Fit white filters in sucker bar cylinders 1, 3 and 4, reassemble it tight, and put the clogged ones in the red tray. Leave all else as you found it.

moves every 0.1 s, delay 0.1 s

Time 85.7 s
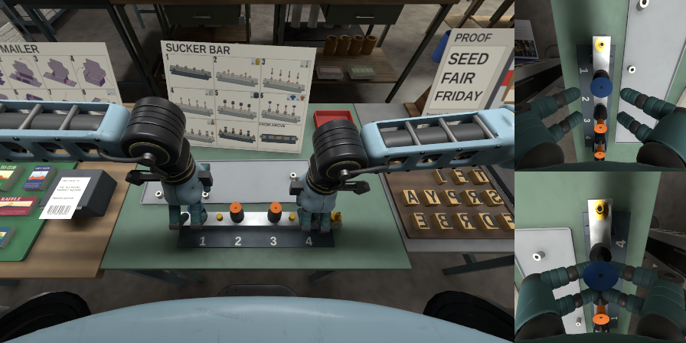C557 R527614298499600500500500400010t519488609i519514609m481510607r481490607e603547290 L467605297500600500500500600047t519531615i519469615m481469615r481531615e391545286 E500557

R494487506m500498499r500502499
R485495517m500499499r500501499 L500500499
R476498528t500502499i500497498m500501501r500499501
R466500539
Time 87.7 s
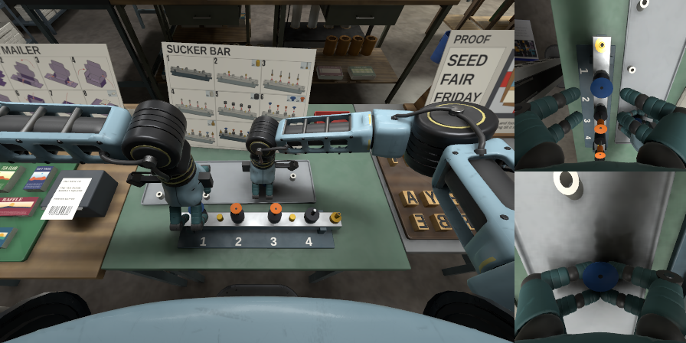C557 R502641328500600500500500400009t519488609i519513609m481508606r481492606e571562304 L467606297500600500500500600047t519531615i519469615m481469615r481531615e392545286 E500557

Rt500501500 L503504499
Ri500499500m500499500r500501500 L505509500
R501499499t500499500i500501500m500500499r500500499 L506517500
Rt500497500i500503500m500502499r500498499 L506523500
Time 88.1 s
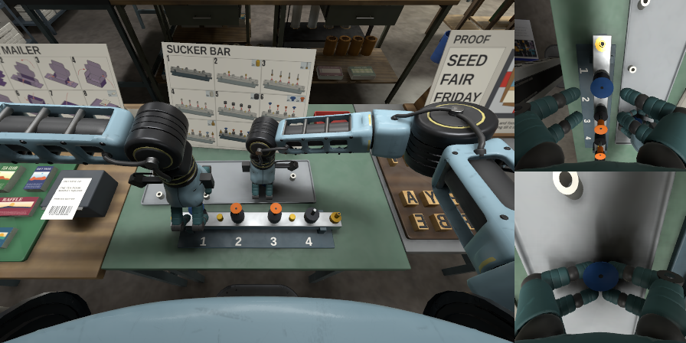C557 R502641328500600500500500400009t519488609i519514609m481510608r481490608e571562304 L468607297500600500500500600047t519531615i519469615m481469615r481531615e392546287 E500557

Rt500494500i500505500m500505500r500495500 L504526500
Rt500484501i500515502m500515503r500485503 L502524499t500495495i500505495m500505495r500496495
Rt500480506i500519508m500519508r500481508 L501518499t500490494i500510494m500510494r500491494
Rt500481506i500518508m500516507r500484507 L500512499
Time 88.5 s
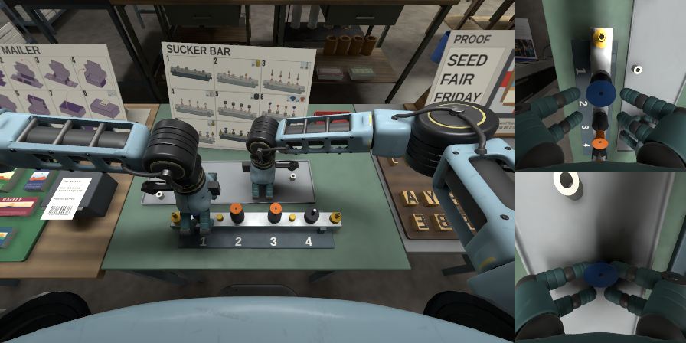C557 R502641328500600500500500400027t519478610i519521610m481517609r481483609e571561304 L469616297500600500500500600042t519528613i519471613m481471613r481529613e394550288 E500557

R501500499t500485506i500516508m500510505r500490505 L501507499t500491498i500509497m500509497r500492497
R501500499t500488503i500514506m500506502r500495502 Lt500488500i500508499m500508499r500492499
R501496499i500514505 Lt500499500i500502499m500502499r500498499
R501489499t500491501i500512504 Lt500498498i500506497m500506497r500494497
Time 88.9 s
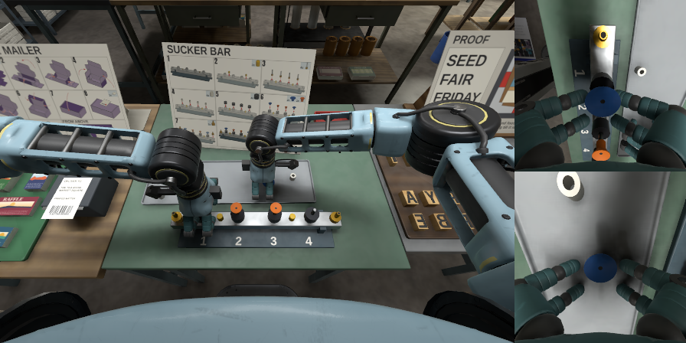C557 R502640328500600500500500400048t519468616i519532615m481530615r481470615e571561305 L469619297500600500500500600022t519518609i519480610m481480610r481520610e394551289 E500557

R501474499t500495500 Lt500499500i500505500m500505500r500495500
R500457498t500505495i500495495m500496496r500504496 Lt500499500
R500444497t500506495i500488491 Lt500501501i500504501m500504501r500496501
R500438494t500506496i500488491 Lt500499500i500501500m500501500r500499500
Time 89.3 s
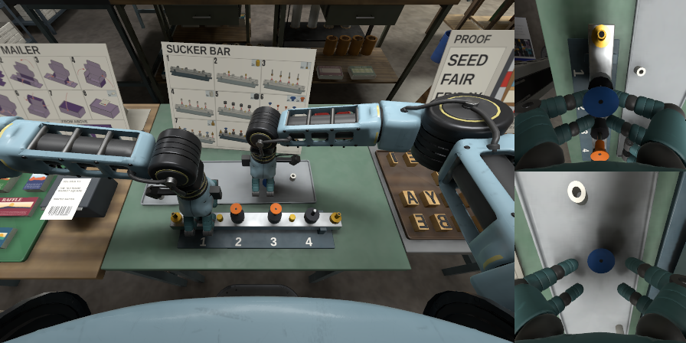C557 R502630327500600500500500400050t519469615i519535618m481529613r481471613e573555304 L469619297500600500500500600014t519516609i519486609m481486609r481514609e394551288 E500557

R502441485t500503497i500495496m500497498r500503498 Lt500496498i500503497m500503497r500497497
R503449473t500503497i500497497m500498498r500502498 Lt500494497i500505496m500505496r500495496
R504464458t500501499i500498499m500498499r500502499e512479496 Lt500495496i500507494m500506495r500494495
R505478446t500503499i500495498m500495498r500505498 Lt500495497i500508495m500505497r500495497
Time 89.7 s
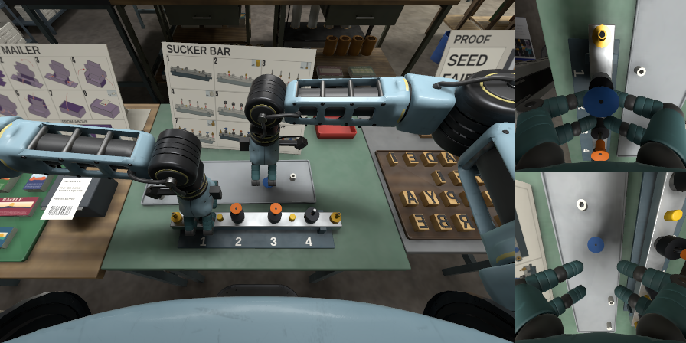C557 R502613324499600501500501400037t519473611i519527611m481526610r481474611e576549304 L469619297501600500500500600011t519514609i519487608m481489607r481512607e394551288 E500557

R506491440t500501499i500498499m500498499r500501499
R506499443t500503498i500496498m500496498r500504498 Lt500495498i500507496m500502500r500498500
R505504456t500499500i500501500m500502501r500498501
R503505470i500502500r500498501
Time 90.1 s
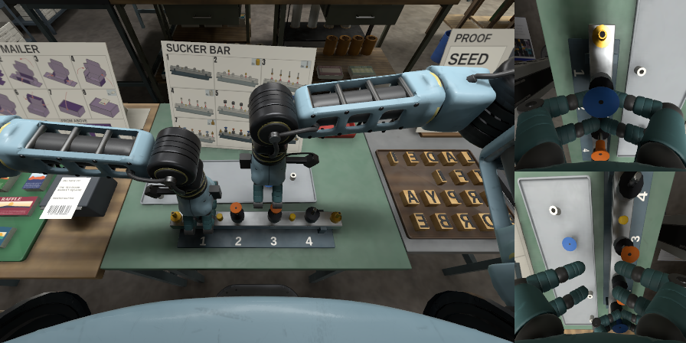C557 R504608304500600501500501400031t519476609i519523609m481522609r481477609e581544303 L469618297501600500500500600010t519514608i519487608m481493605r481507605e394551288 E500557

R501505482m500503501r500497501
R501504489 L500498499
L500493499
L500487499
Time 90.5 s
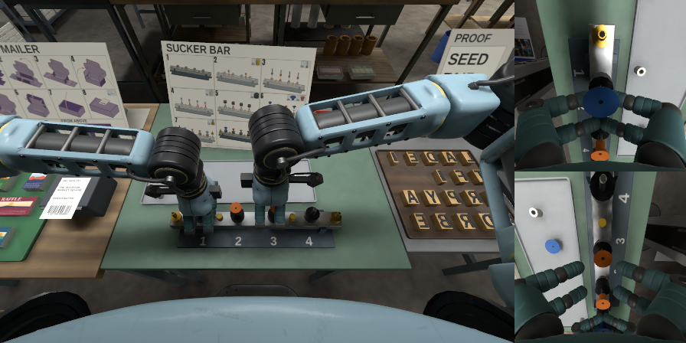C557 R505609298500600500500500400035t519475610i519525610m481525610r481475610e580545303 L469618297500600500500500600010t519513609i519487608m481493605r481507605e394551288 E500557

L501477499
L501473499
R500500499 L501477500
L501486502
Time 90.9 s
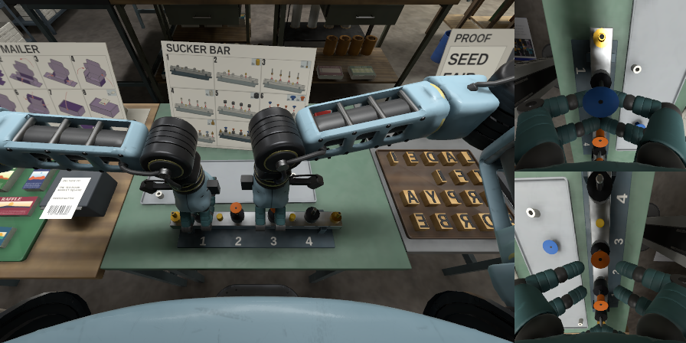C557 R505609298500600500500500400035t519474610i519525610m481525610r481475610e580545303 L469612297501600500499500600010t519513609i519487608m481493605r481507605e394548288 E500557

L503493512
L506498523
L510500538
L512503549
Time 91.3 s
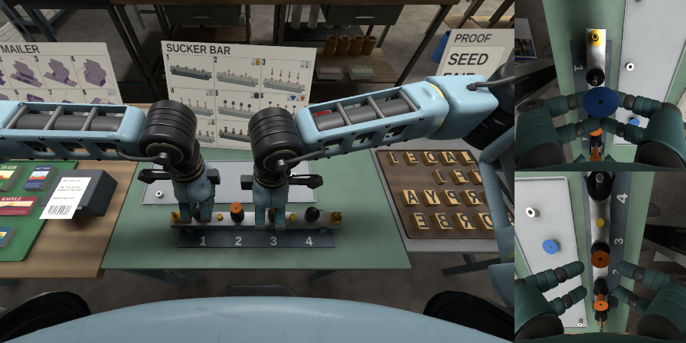C557 R505610298500600500500500400035t519474610i519525610m481525610r481475610e580545303 L470608302500600500499500600010t519513609i519487608m481493605r481507605e396547290 E500557

L514511556
L513521556e526507518
L511535547501500500500
L508545535
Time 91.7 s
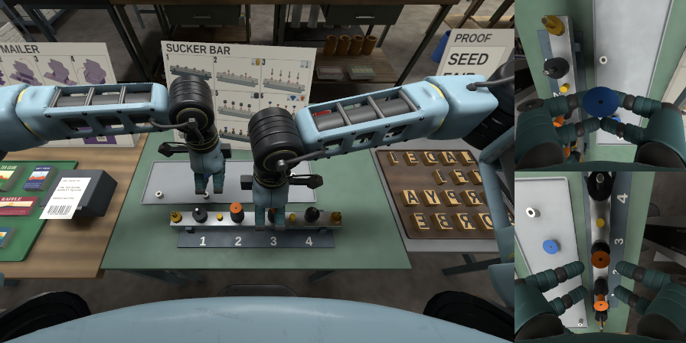C557 R505610298500600500500500400035t519474610i519525610m481525610r481475610e580545303 L474612318500600499499501600010t519513609i519487608m481493605r481507605e402549294 E500557

L505549520
L502548509
L501543503
L500537500
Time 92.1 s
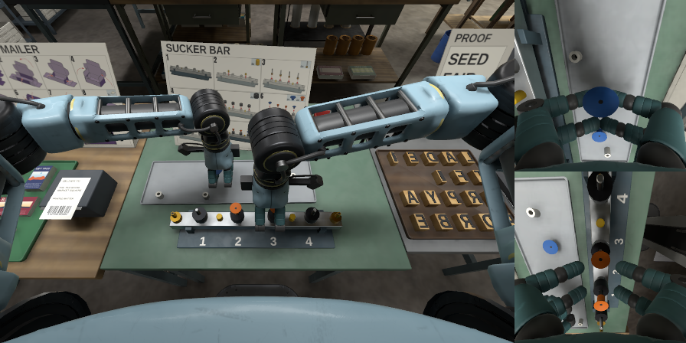C557 R505610297500600500500500400035t519474610i519525610m481525610r481475610e580545302 L476627328500600499500501600010t519513609i519487608m481493605r481507605e408555298 E500557

L500530499
L500524498
L500516498
L500511498
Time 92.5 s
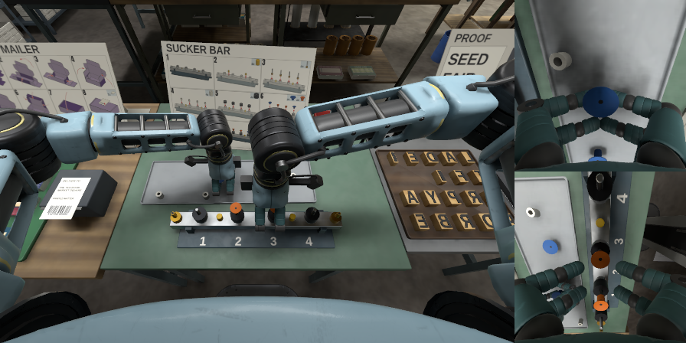C557 R505610297500600500500500400035t519474610i519525610m481525610r481475610e580545303 L476639328500600499500501600010t519513609i519487608m481493605r481507605e410561298 E500557

hold
hold
hold
R501500495500480500500 L500499499t500496498i500506497
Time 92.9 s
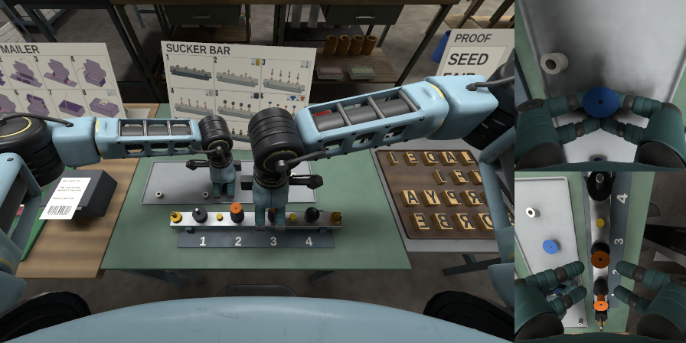C557 R505610298500600500500500400035t519474610i519525610m481525610r481475610e580545303 L476641328500600500500500600010t519513609i519487608m481493605r481507605e410562298 E500557

R502500492500459500500 Lt500499499i500502499
R504501489500441500500 Lt500501500i500499500m500499500r500501500
R505502489500432500500 Lt500503500i500497500m500497500r500503500
R507504490500427500500 Lt500505500i500495500m500494500r500506500
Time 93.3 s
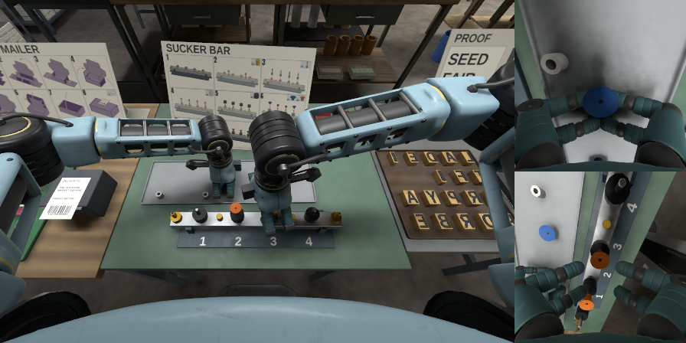C557 R505610296500600500536500407035t519474610i519525610m481525610r481475610e581545302 L476641328500600500500500600012t519514609i519486609m481493605r481507605e410561298 E500557

R509505492500426500500e508500497 Lt500515503i500485503m500483505r500517505
R510507494500431500500e509498497 Lt500516506i500483506m500480509r500520509
R510508496500440500500e508500496 L500499499t500515506i500484506m500482508r500517508
R507511497500459500500 L500500499t500511505i500487505m500489505r500511505e501497501
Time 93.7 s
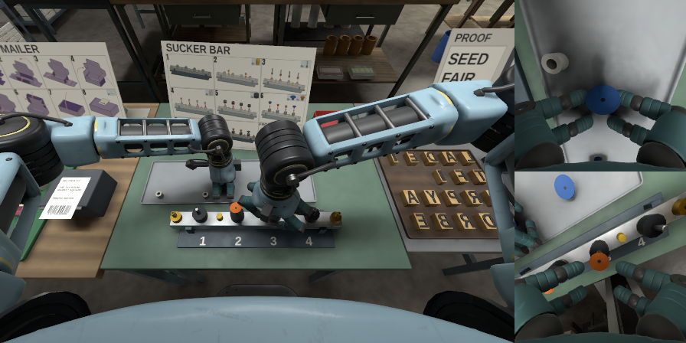C557 R508611293500600500594500465035t519474610i519525610m481525610r481475610e583546302 L476640328500600500500500600032t519525611i519477610m481480609r481520609e410561298 E500557

R503514499t500505499i500494499m500495499r500505499 L500499499t500508504i500490504e501499501
R501513500t500511499i500488499m500489499r500511499 L500495500t500508504i500491504m500495503r500504502
R500512500m500489499r500511499 L499488500i500492503m500498501r500502501
R500507499t500503499i500498499m500498499r500503499 L499475499
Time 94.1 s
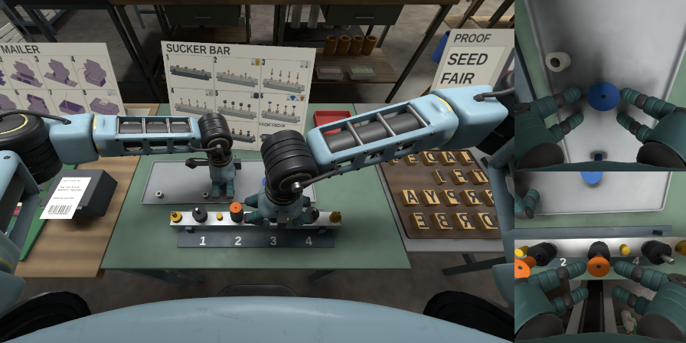C557 R509616293500600500600500500021t519481609i519519609m481519609r481481609e584547302 L476639328500600500499500600051t519534617i519467616m481469615r481531615e410560298 E500557

R500503498t500501498i500498498m500497498r500503498 L500463499t500499499i500501499
Rt500506496i500492495m500491495r500509495 L501463498t500497498i500503498
Rt500508496i500488494m500488494r500511494 L501471498t500497498
Rt500499502i500502502m500497502r500503502 L500483499t500498498
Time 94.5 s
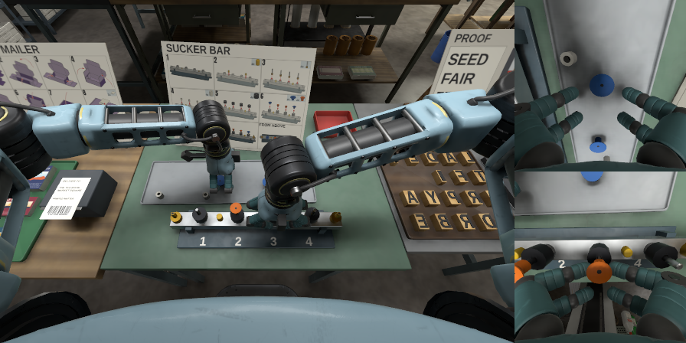C557 R509618293500600500600500500014t519485607i519515607m481515607r481485607e584547301 L476629328500600500500500600051t519533617i519467616m481469615r481531615e408556298 E500557

Rt500499501i500500501m500502502r500498502 Li500501499
Rt500502499i500496498m500501501r500499501
Rt500506496i500491494m500496496r500505496
hold
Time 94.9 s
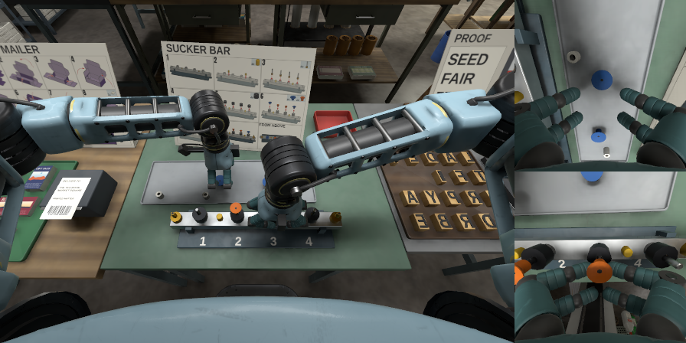C557 R509618293500600500600500500013t519485608i519514608m481511607r481489607e584547301 L476625328500600500500500600046t519531615i519469615m481469615r481531615e408554297 E500557

Rt500507497i500491495m500494497r500506497
hold
R500498499i500491495
R500492499
